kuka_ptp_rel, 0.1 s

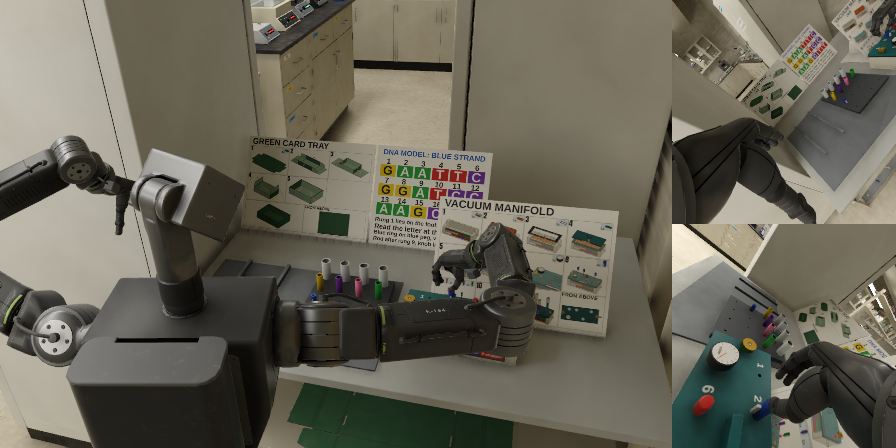R joints 52 83 -56 80 127 -61 -66, 488 -462 931, 10 10 -99, 65 74 15, 22, tips 12 24 104, 20 58 105, 5 59 105, -8 33 55, -18 33 50. L joints 145 68 -107 126 106 -75 35, 397 207 1174, 0 0 -100, -91 42 0, 81, tips 13 10 103, 18 -89 104, 3 -90 105, -11 -90 102, -24 -88 86. Torso joints 683. Base. Camera -674 -291 1780, 86 6 -50, 5 -100 -4

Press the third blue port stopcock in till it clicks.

R: PTP_REL {A1 0.00, A2 0.06, A3 0.01, A4 0.23, A5 -0.07, A6 0.10, A7 0.18}
R: GRIP(27.3)
